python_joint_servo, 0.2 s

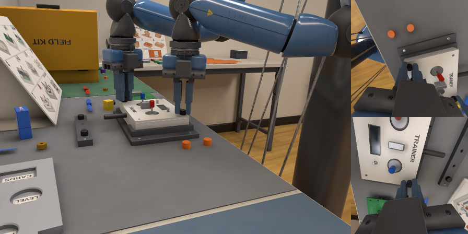R joints -15 10 93 0 -103 -103, 482 -109 65, 0 0 -100, 88 47 0, 15. L joints -33 -4 108 0 -105 103, 358 35 64, 0 0 -100, 94 -34 0, 14. Torso joints 765. Base. Camera 543 634 238, -26 -92 -30, -96 26 3
right.servo_j([-0.264, 0.172, 1.617, -0.005, -1.791, -1.801])
right.gripper.move(0.015)
left.servo_j([-0.575, -0.062, 1.888, 0.003, -1.826, 1.800])
left.gripper.move(0.014)
torso.move(0.765)
base.move(0.000, 0.000, 0.000)

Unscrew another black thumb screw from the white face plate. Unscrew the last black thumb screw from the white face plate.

right.servo_j([-0.263, 0.172, 1.616, 0.004, -1.788, -2.270])
right.gripper.move(0.008)
left.servo_j([-0.575, -0.062, 1.888, 0.002, -1.824, 2.263])
left.gripper.move(0.008)
